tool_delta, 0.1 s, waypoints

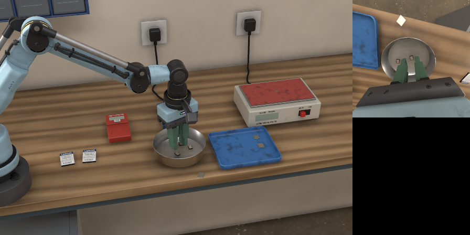R -9 831 1074, 0 100 0, -84 0 -55, 22. Camera 883, -1 57 82, 100 2 0

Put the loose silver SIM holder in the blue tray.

R512500471500500512500
